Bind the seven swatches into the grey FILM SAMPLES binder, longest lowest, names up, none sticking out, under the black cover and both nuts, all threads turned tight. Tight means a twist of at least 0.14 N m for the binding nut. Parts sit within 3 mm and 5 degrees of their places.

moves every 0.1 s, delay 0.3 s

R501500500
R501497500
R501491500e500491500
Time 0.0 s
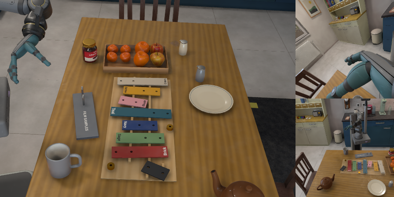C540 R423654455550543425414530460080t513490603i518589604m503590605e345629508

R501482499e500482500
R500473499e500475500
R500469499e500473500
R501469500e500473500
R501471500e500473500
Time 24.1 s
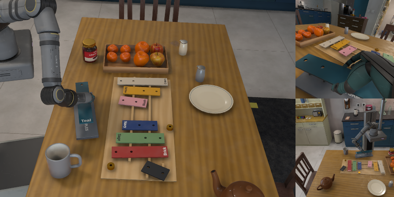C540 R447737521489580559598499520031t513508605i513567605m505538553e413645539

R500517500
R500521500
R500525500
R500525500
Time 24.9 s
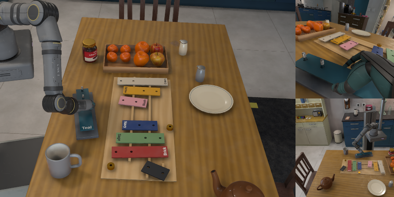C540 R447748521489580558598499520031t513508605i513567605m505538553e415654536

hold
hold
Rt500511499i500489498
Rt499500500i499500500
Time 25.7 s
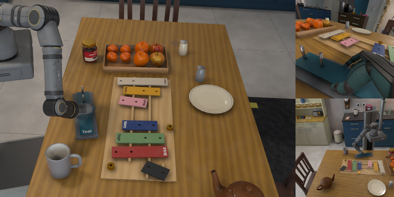C540 R447751521489581558598499520033t514507604i513567605m505538553e415656535

Rt498492500i499511500m500499504
Ri499513500m500500505
Rt497491499i499513499m500500505
Rt496494499i499510499m500500505
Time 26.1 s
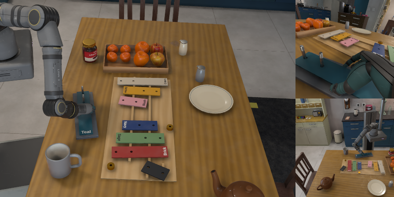C540 R447751521489581558598499520035t515505604i514569605m505538553e415656535

Ri500502499m500499504
Rt495496499i500497500m500499504
R500498500i500495500
R500493500t494497500i500497501
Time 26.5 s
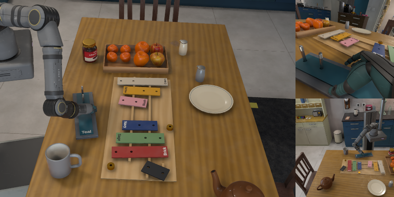C540 R448751521489580558598499520048t515500604i513583605m505537559e415656535

R500482500t495498500
R500469501t499502500
R504461505499504500500t502505500
R511460511498510500500
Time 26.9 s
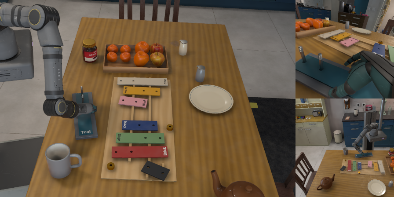C540 R447750521489581558598499520048t511496604i513578605m505536562e415654536

R520469520496518500500e494462532
R528483528495525499500t501501500
R533495534494530500500
R536501536493532501500
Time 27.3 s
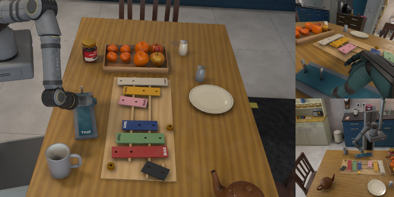C540 R449738523493582557599500513044t512501604i513578606m505536562e413642542

R536503538493533502500
R536504538493533503500
R537504538493534503500
R537504538493534504500e496497556
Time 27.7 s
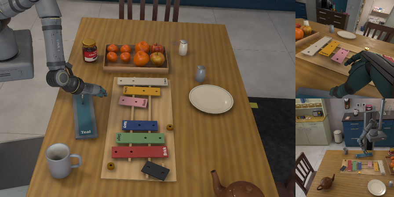C540 R461736534511585551598499480043t512501604i513578606m505536562e410633556

R537504538494534505500e498506564
R537504539494534506500
R539504539495534506500
R540503540495534506500
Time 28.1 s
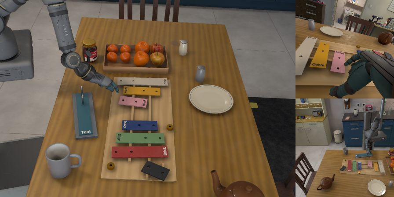C540 R474737546525590536583499444043t512501604i513578606m505536562e408631573

R541503540496534505500
R542502541496533505500
R540502540497531505500
R536502536497529506500
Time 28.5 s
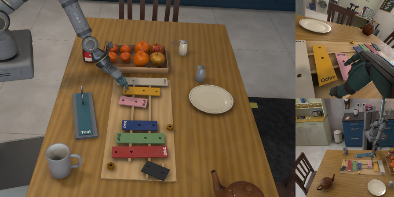C540 R486739558529594520555501417043t512501604i513578606m505536562e407641596

R529503530498525506500
R523503523499521505500
R517502517499516504500
R512501511500511502500
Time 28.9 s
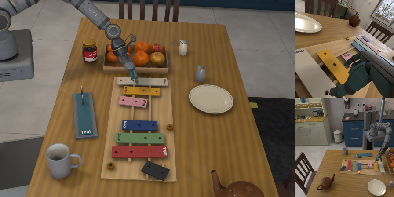C540 R499740570528596507523500403043t512501604i513578606m505536562e410660604

R507500507500506501500
hold
R502499501
hold
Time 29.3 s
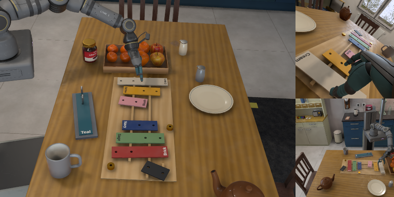C540 R504741576525597501505500400043t512501604i513578606m505536562e415670599

hold
hold
R500504500t501502501i500499500
R500510500t501504501i500498500
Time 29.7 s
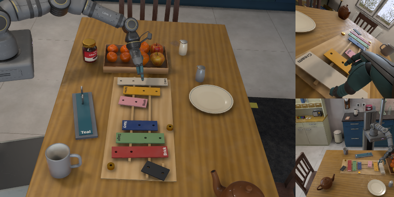C540 R505741577524597501503500400043t512501604i513578606m505536562e415671598

R501518499t501511501i501491501m500500498
R501523499t500499500i500500499m499500500
R501523499t500507500i500493500m500500499
R500518500t500495499i500503499m500500501
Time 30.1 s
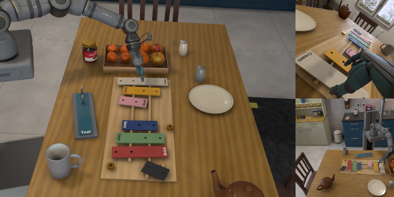C540 R505743577524597501503500400038t513505605i513575606m505536562e416673597

R500511500t500497499
Ri500504500
hold
hold
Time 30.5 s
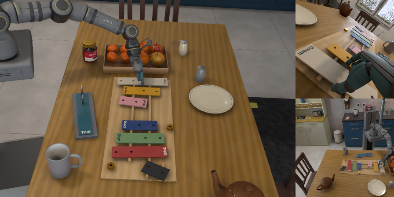C540 R505750577524597501503500400037t513505605i513574605m505536562e417678595

R500499499500500501500
hold
hold
hold
R500500500t500507501i500496500
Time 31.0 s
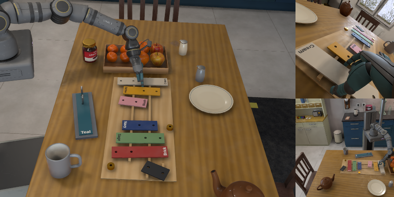C540 R505750577524597501503500400040t513503604i513576606m505536562e417678595

hold
Rt500506500
Rt500502500i500496500
Rt500497500i500496500
Rt500501500
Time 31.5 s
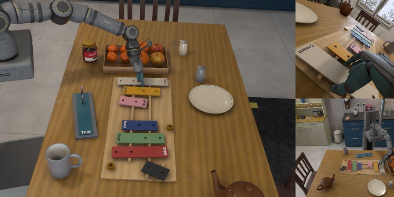C540 R505750577524597501504500400033t513508605i513572606m505536562e417678594

Rt501512499i501490499m500500498
Rt501522497i501483498m500500497
Rt501522496i501481497
Rt501524495i501478496m500500497
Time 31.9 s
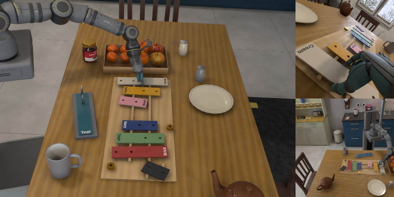C540 R505750577524597501504500400031t513509605i513569605m505536561e417678594

Ri502477496m500500497
hold
R500497499m500500497
R500492499
R500483500
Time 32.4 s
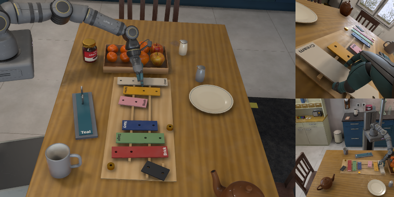C540 R505750577524597501504500400029t513511605i512569605m505537557e417678594

R500471500m500500498
R497462497500502500500
R491456492500506500500
R481461483500513500500m500501499
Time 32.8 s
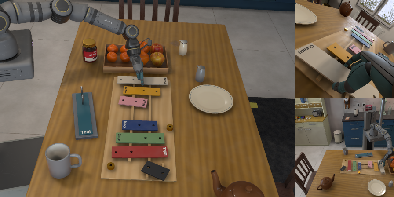C540 R505747577524597501504500400029t513511605i513569605m505537555e416675596

R470474475500520500500
R461488467500526500500
R455496463500530500500
R452499460500533500500
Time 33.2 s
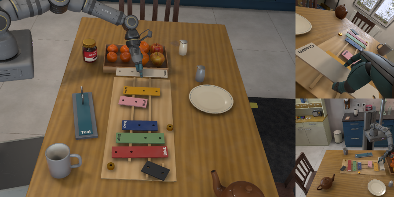C540 R501734574524597499495500400029t513511604i513569605m505537553e414664600

R451500459500534500500
R451500458500534501500
R452500458500533501500
R452500458500533501500
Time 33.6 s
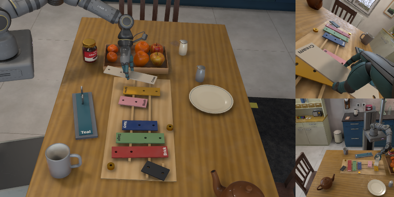C540 R487732561523597491462501408030t513511604i513569605m505538553e411659601

R451500458500534501500
R452499459500533501500
R453499460500532500500
R457499463500530500500
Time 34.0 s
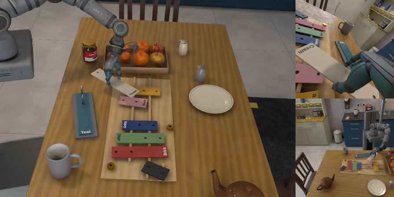C540 R471733547518597484430501428030t513511604i513569605m505538553e412656599

R461500466500527500500
R468502472500523501500
R474504477500518501500
R482508483500513501500
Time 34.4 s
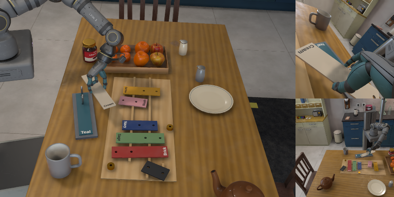C540 R456732533511597479409501458030t513511604i513569605m505538553e414654594

R488511490
R494510495500504500500
R498506498
hold
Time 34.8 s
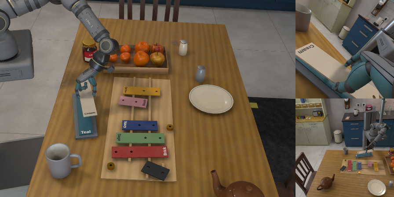C540 R447734526505597477403500478030t513511604i513569605m505538553e417655590

hold
R500500500
hold
hold
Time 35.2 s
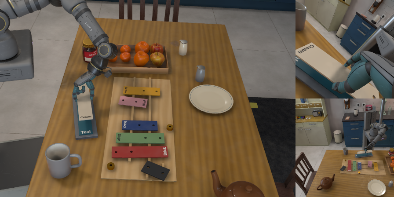C540 R446736525505597477402500480030t513511604i513569605m505538553e417655589

hold
R498500500499500500500
R497500500498500501500
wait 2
R499503500
R499507500
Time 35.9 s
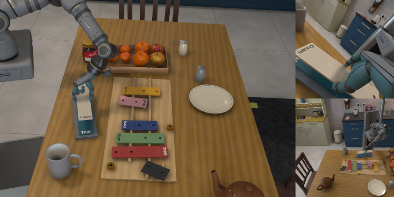C540 R446737525505597475402499480030t513511604i513569605m505538553e417656590

R500512500
R500517500
R500522500
R500526499
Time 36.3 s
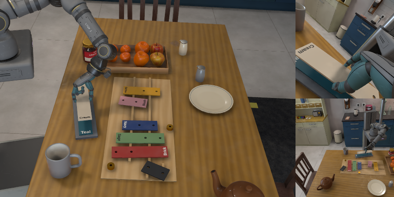C540 R445738525504597475402499480030t513511604i513569605m505538553e417656590

R500525499
R500520500
R500512500
hold
